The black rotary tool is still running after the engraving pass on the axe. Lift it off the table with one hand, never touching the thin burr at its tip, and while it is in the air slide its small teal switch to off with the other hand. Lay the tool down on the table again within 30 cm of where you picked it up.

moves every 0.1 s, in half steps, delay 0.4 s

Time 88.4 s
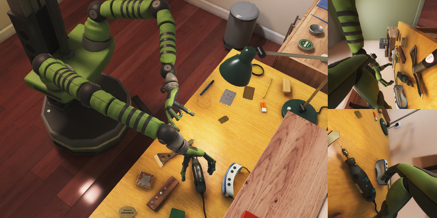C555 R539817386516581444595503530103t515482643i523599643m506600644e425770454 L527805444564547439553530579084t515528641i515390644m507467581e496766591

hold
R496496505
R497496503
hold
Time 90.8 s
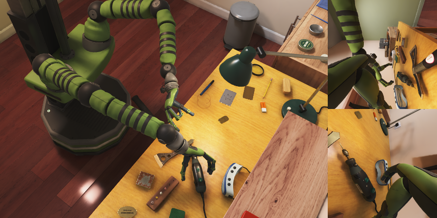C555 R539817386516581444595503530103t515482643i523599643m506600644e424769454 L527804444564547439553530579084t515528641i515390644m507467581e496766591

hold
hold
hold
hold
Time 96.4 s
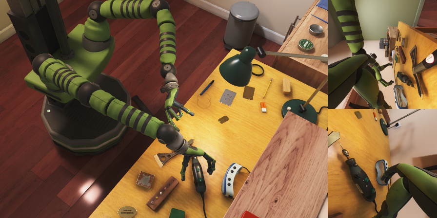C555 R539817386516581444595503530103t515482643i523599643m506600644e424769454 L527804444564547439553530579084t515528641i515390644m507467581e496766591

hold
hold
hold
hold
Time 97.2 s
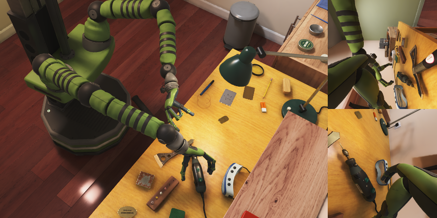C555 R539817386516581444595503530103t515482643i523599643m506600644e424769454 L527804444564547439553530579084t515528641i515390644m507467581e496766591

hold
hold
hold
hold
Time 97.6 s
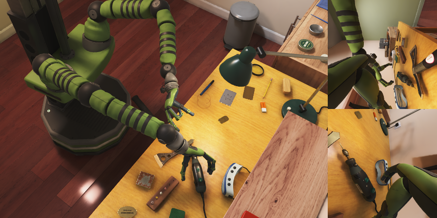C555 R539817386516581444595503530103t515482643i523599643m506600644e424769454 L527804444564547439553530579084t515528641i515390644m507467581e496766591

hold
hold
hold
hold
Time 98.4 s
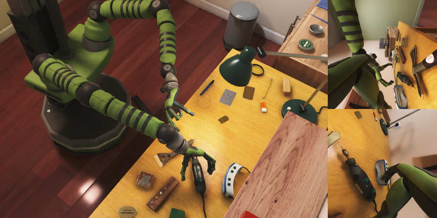C555 R539817386516581444595503530103t515482643i523599643m506600644e424769454 L527804444564547439553530579084t515528641i515390644m507467581e496766591

hold
hold
hold
hold
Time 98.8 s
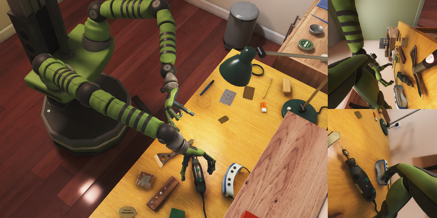C555 R539817386516581444595503530103t515482643i523599643m506600644e424769454 L527804444564547439553530579084t515528641i515390644m507467581e496766591

hold
hold
R500504503t500502500i500497500m500499500
R503512503t500504503i500494501m500495500
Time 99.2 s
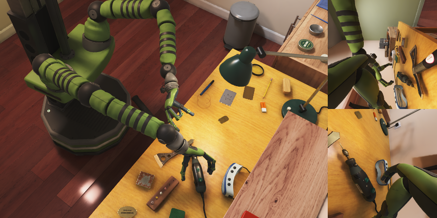C555 R539817386516581444595503530103t515482643i523599643m506600644e424769454 L527804444564547439553530579084t515528641i515390644m507467581e496766591

R509534502t500506500i500494501
R514552501t500507500i500494501m500495500
R514568501498500499500i500496500m500495500
R510568500t500502499i500496500m500495500
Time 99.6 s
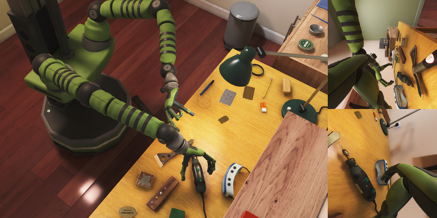C555 R539817386516581444595503530102t515482643i523599643m506600644e424770454 L527804444564547439553530579084t515528641i515390644m507467581e496766591

R504562501i500496500m500495500
R500552503i500496500m500495500
R499536502t500505499i500496500m500495500
R497522503t500504501i500495500m500495500
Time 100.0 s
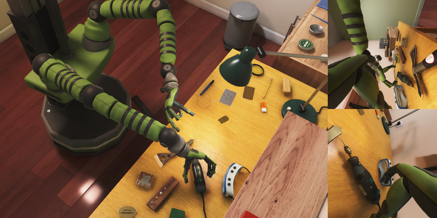C555 R541825386516581444595503530087t515490643i523591644m506593644e427776455 L527804444564547439553530579084t515528641i515390644m507467581e496766591

R497510503t500505501i500495500m500495500
Ri500495500m500495500
Ri500495500m500495500
Rt500504501i501495500m500495500
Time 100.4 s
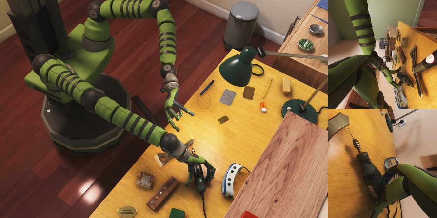C555 R542835385516581444595502530081t515490643i523587644m506587644e427780454 L527804444564547439553530579084t515528641i515390644m507467581e496766591

Rt500505501i501495500m500495500
Ri500495500m500495500
Rt500504501i500494500m500495500
Rt500504501i500494500m500499500
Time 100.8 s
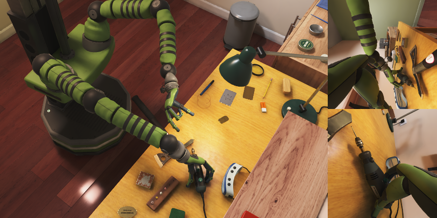C555 R542837385516581443595502530071t515495644i523581644m506581644e427780454 L527804444564547439553530579084t515528641i515390644m507467581e496766591

Rt499504501i500494500m500501500
Rt499499500i500499500
R499500502499500502500t500512502i499491498m500494499
Rt501528503i499482495m500489497
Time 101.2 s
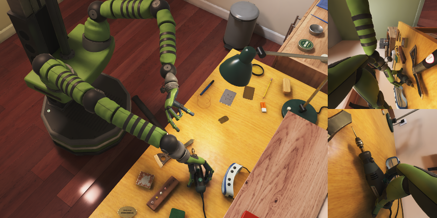C555 R542837386516581444595502530060t515500645i523575644m506575644e427780454 L527804444564547439553530579084t515528641i515390644m507467581e496766591

R497498503t502541502i498475492m500486496
Rt502537501
Rt502535499i497473490m500484495
Ri497471490
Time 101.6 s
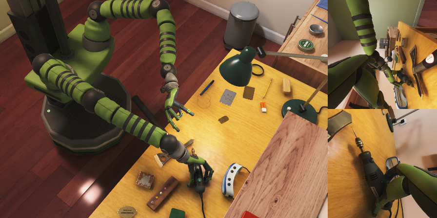C555 R542837385516581444595502530057t515502646i523572644m506575644e427780454 L527804444564547439553530579084t515528641i515390644m507467581e496766591

Rt503532499
Ri498472490
hold
hold
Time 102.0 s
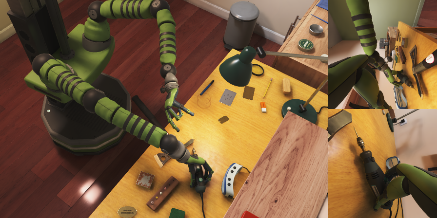C555 R542836385516581443595503530046t514512648i523572644m506573644e427780454 L527804444564547439553530579084t515528641i515390644m507467581e496766591

R497500503
Ri497473491
hold
hold
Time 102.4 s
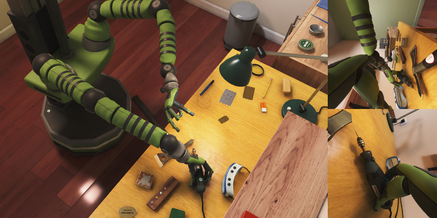C555 R542836385516581443595503530046t515511648i523572644m506573644e427780454 L527804444564547439553530579084t515528641i515390644m507467581e496766591

hold
R497496503
R497492503t504531499
R497482503
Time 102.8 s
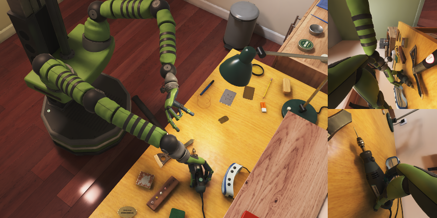C555 R542836385516581443595503530046t515512648i524572644m506573644e427780454 L527804444564547439553530579084t515528641i515390644m507467581e496766591

R497468503i497471489
R496452505
R493438505 L497496503
R488430505501496498500
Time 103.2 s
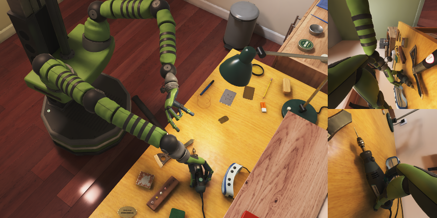C555 R542836385516581443595503530046t515512648i524573645m506573644e427780454 L527804444564547439553530579084t515528641i515390644m507467581e496766591

R481432505501492498500
R472440506501486498500 L499498502
R465454508501478498500 L497498497
R461464510503470497500 L494500492e503518490
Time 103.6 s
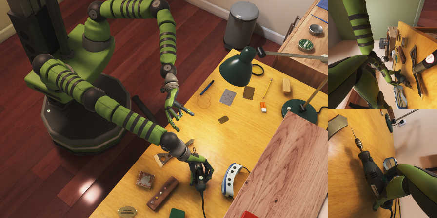C555 R542831385515581443595503531047t516511648i524573645m507573644e427778454 L527804444564547439553530579084t515528641i515390644m507467581e496766591

R457472509503464497500 L488502480
R454476509503460497500 L484506469
R454478509501460496500 L479506459e491528457
R455478507502460494500 L477510453
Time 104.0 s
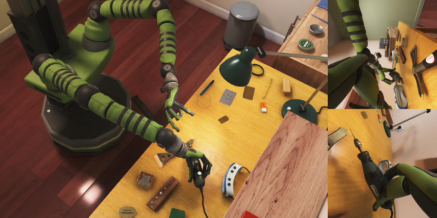C555 R539821386520580444593503537047t516511648i524573645m507573644e422770451 L527804444564547439553530579084t515528641i515390644m507467581e496766591

R458478507502462494500 L476508450
R462480508503464497500 L479510450e483534448
R469482506501470498500 L485508452e484536450
R477486507501478498500 L494510454
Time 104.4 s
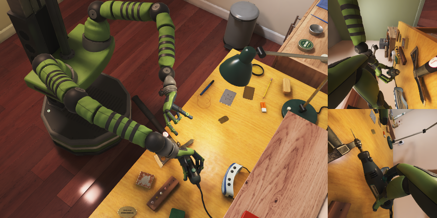C555 R532818387533580451582501557047t517511648i524573645m507573644e411766443 L525805439564547439553530579084t515528641i515390644m507467581e495769587

R486490504 L501508457
R491492505503494500500 L503508458
R495494503 L505508465
L504504470
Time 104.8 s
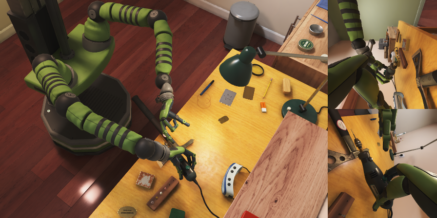C555 R526815388545579459568499573047t517511648i524573645m507573644e404768438 L521808430564547439553530579084t515528641i515390644m507467581e493774578

L502502481
Rt502530499i496471490m499484495 L500500490
hold
hold
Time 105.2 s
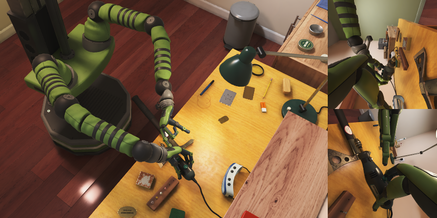C555 R525815389548579462564498577047t517511648i524573645m507573644e403769437 L522809422564547439553530579084t515528641i515390644m507467581e488776570

hold
hold
hold
hold
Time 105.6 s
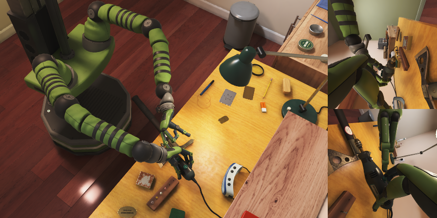C555 R525815389548579463564498577048t517510648i524573645m506573644e403769437 L522810419564547439553530579084t515528641i515390644m507467581e486776566

L501496506
hold
hold
Rt501531500
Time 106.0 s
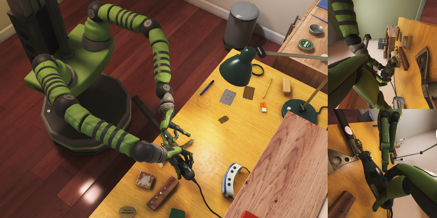C555 R525815389548579462564498577048t517510647i524573645m506573644e403769437 L522810419564547439553530579084t515528641i515390644m507467581e486777567

hold
L497498503
hold
hold
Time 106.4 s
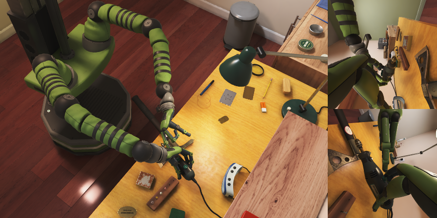C555 R525815389548579462564498577048t517510647i524573645m506573644e403769437 L523810420564547439553530579084t515528641i515390644m507467581e486776567

hold
hold
hold
Rt500530499
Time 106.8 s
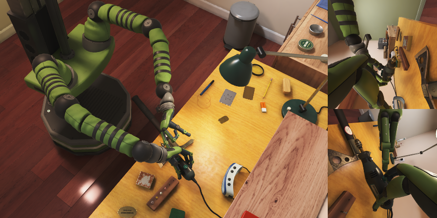C555 R525815389548579462564498577047t517511648i524573645m506573644e403769437 L523810420564547439553530579084t515528641i515390644m507467581e486776567

hold
hold
hold
hold
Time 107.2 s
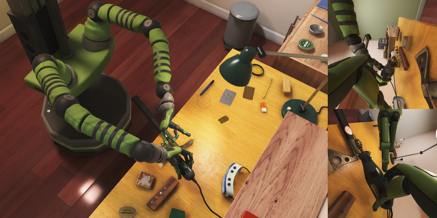C555 R525815389548579462564498577047t517511648i524573645m506573644e403769437 L523810420564547439553530579084t515528641i515390644m507467581e486776567

hold
hold
hold
hold
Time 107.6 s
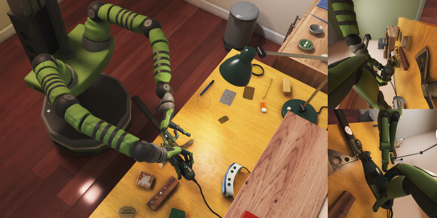C555 R525815389548579462564498577048t515510647i524573645m506574645e403769437 L523810420564547439553530579084t515528641i515390644m507467581e486776567

hold
hold
hold
hold
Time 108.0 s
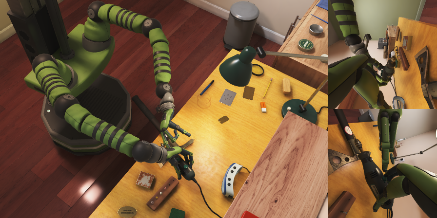C555 R525815389548579462564498577048t515510647i524573645m506574645e403769437 L523810420564547439553530579084t515528641i515390644m507467581e486776567

hold
hold
Rt502530501 L503500500
L505502497
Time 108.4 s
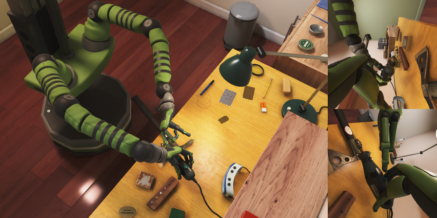C555 R525815389548579462564498577048t515510647i524573645m506574645e403769437 L523810420564547439553530579084t515528641i515390644m507467581e486776567

L506506492
L508508491
L509510489
L512510489
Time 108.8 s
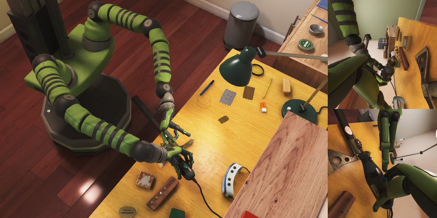C555 R525815389548579462564498577048t516510647i524573645m506573645e403769437 L523810420564547439553530579084t515528641i515390644m507467581e486776567

L512508489
L512506489
L514506489
Rt502529499i497473490m500486496 L519508487
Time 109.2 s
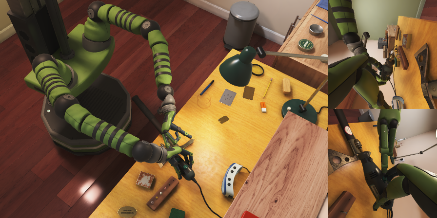C555 R525815389548579462564498577045t516512649i524572645m506573645e403769437 L524812418564547439553530579084t515528641i515390644m507467581e484777564

L520508488
L516506487
Li501502501
Rt502536499i497474490m500486494 L508506499
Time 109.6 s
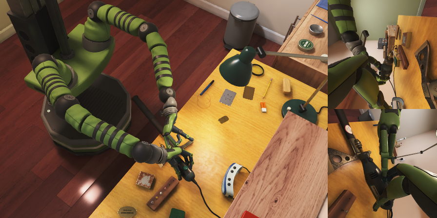C555 R525815388548579462564498577045t515511649i523572645m506572645e403770437 L526813415563547438554530578085t515528641i515389643m507467581e481778560

L498502512i501503502
L487494523
L475488534
L469482542i501502501
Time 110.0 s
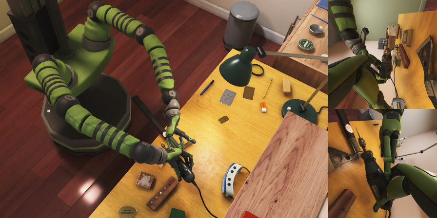C555 R525816387548579462564498576047t514510648i523572645m506572645e404770437 L528813412562546437555531577085t515528641i514388643m507467581e478779556

L468480539
L476482532i500500499
L485490519i499499499
hold
